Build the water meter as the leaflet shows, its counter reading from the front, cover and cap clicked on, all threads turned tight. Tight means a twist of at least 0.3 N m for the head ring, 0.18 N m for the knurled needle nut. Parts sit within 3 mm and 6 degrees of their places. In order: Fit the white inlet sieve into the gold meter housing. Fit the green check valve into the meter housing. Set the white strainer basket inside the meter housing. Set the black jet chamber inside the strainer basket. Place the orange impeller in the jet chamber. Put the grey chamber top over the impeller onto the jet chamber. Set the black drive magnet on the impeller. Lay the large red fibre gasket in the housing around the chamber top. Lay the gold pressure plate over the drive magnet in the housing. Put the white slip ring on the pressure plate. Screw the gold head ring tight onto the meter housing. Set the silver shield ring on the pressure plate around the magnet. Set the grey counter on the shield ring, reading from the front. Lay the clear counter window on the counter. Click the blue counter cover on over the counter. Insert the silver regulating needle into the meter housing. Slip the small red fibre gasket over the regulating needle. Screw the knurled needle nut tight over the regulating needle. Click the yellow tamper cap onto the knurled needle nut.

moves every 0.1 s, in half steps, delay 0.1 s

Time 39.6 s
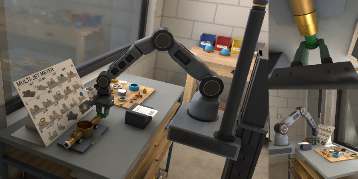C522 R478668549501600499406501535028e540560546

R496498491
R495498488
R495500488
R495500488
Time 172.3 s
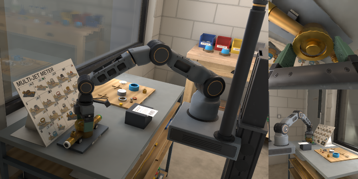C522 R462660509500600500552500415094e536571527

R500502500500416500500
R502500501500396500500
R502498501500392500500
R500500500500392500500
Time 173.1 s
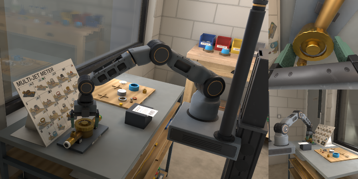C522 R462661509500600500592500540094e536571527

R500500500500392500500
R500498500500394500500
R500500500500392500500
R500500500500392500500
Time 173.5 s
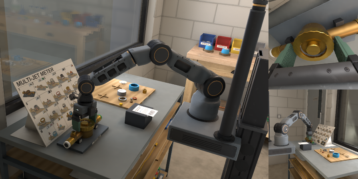C522 R462661509500600500536500593094e536571527

R500500500500392500500
R500500500500394500500
R500500500500394500500
R500500500500392500500
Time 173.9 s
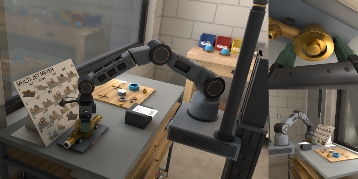C522 R462661509500600500459500591094e536571527

R500500500500392500500
R502500501500392500500
R502500501500392500500
R499500502500392500500
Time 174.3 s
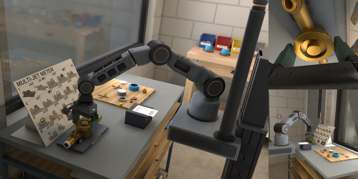C522 R462661509500600500406500534094e536571527

R499500502502394501500
R500500500502394501500
R501498498500394500500
R500498500500392500500
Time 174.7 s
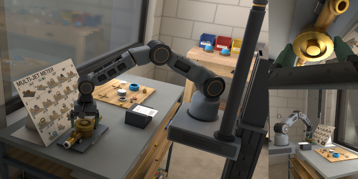C522 R462661509500600500414500449094e536571527

R500500500500400500500
R500500500500436500500
hold
hold
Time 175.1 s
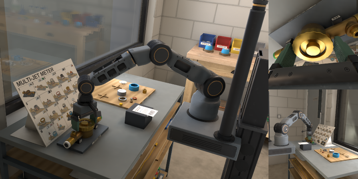C522 R462661509500600501439500420094e536571527

R500500500500500500483
hold
hold
hold
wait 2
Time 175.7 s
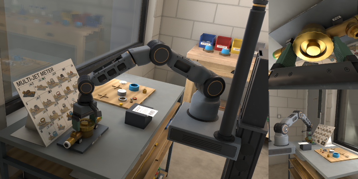C522 R462661509500600501439501420089e536571527

R500500500500508500500
R500500500500544500500
R500500500500580500500
R500500500500600500500
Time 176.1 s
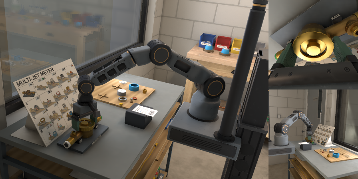C522 R462661509500600501424501435089e535571527

R500500500500604500500
R500500500500604500500
R500500500500604500500
R500500500500604500500
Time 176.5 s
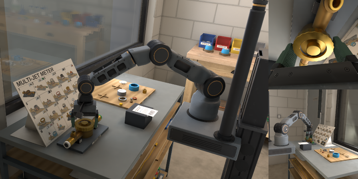C522 R462661509500600500400500505089e535572527

R500500500500604500500
R500500500500604500500
R500500500500604500500
R500500500500604500500
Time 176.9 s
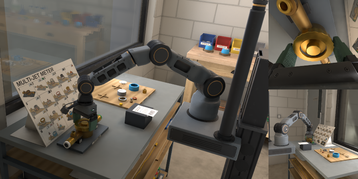C522 R462661509500600500431500573089e535572527

R500500500500600500500
R500500500500582500500
R500500500500564500500
R500500500500554500500
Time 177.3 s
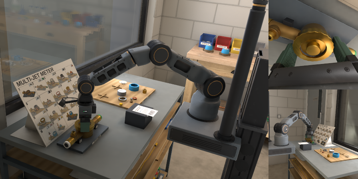C522 R462661509500600500491500600089e535572527

R500500500500548500500
R500500500500532500500
hold
hold
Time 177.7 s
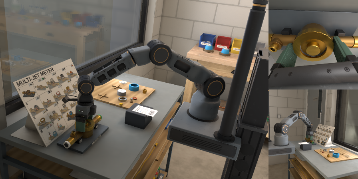C522 R462661509500600500518500598089e535572527

hold
hold
R501500498500516500500
R501500498500526500500
R501500498500520500500
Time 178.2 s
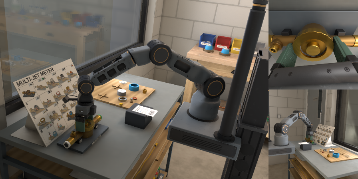C522 R462661509500600500524500597089e535571527

R500500500500510500500
hold
hold
hold
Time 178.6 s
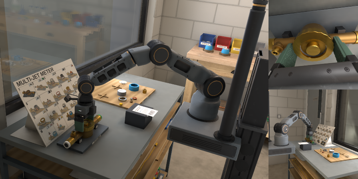C522 R462661509500600500529500596089e535571527

R501500498500504500510
hold
hold
hold
R499496502
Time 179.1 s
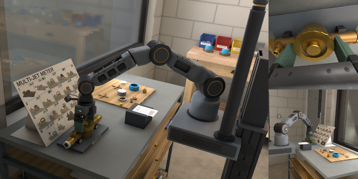C522 R462661509500600500530500595094e536571527

R499482502
R501466505
R512458530
R524462562500502500466
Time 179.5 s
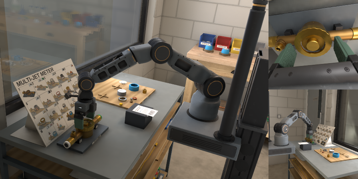C522 R463655511500600500530500595094e538567528

R532482588
R537504600
R538516606
R540516607501502498500
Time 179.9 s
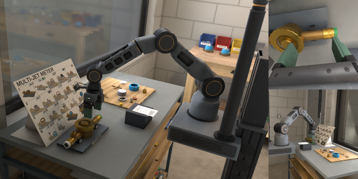C522 R471655534500600500531500595072e542558538

R540516607
R540516607502502501500
R540516607502502501500
R540516607
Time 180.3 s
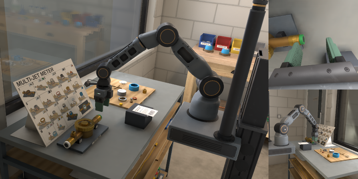C522 R479658554500600500532500595060e546554548

R538516605501502498500
R538516605
R538516605500502500500
R538514606
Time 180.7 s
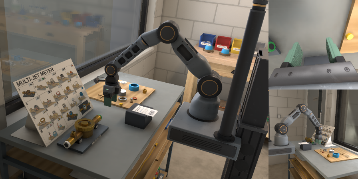C522 R487661577500600500534500594060e548554559

R541516605500502500500
R541516605
R539516604501502498500
R535514599
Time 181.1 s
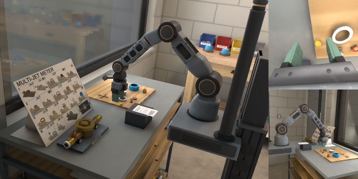C522 R496664599500600499535501594060e551556571

R527510576502502501500
R518506548502502501500
R509502521
hold
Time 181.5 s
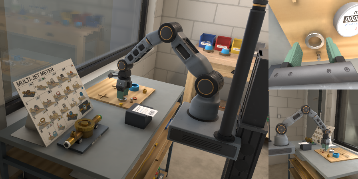C522 R501666611500600500536500593060e553557577

hold
R498500499
R498502499
R500508500
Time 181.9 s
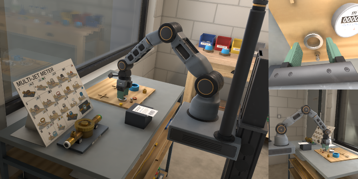C522 R501666611500600500536500593060e552558577

R500514500
R500518500
R500518500
R500512500
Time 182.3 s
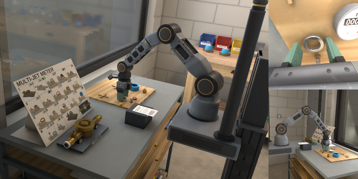C522 R501670611500600500536500593060e551559577

hold
hold
R500500500500500500486
hold
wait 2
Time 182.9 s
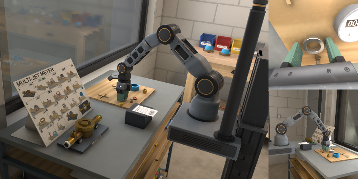C522 R501670611500600500536500593058e551560578

hold
hold
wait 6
R499484497
R494470490
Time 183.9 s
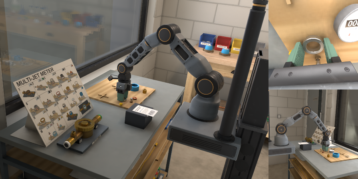C522 R501670611500600500536500593050e551559577

R483466458500492500500
R471472423500486500500
R465478401500484500500
R461482396500482500500
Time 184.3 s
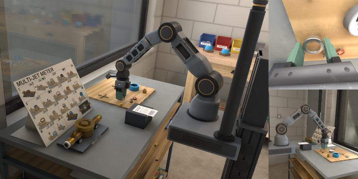C522 R496664600500600500530500596050e551555569

R461484396498482499500
R462484394498482499500
R462482394499484502500
R461482396499482502500
